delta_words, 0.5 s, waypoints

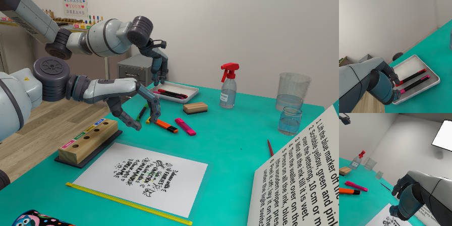R -54 329 653, 57 82 4, 82 -57 7, 30, tips 21 32 153, 34 83 154, 9 83 154. L -34 376 1130, 0 100 0, -42 1 -91, 15, tips 22 -40 153, 33 -76 154, 9 -76 154. Base. Camera 450, 2 43 90, 100 -4 0

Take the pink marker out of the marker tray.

R right 0 L right 37 down 40 near 9 cw 1 open 1t500500500i500500500m500500500 B500500500
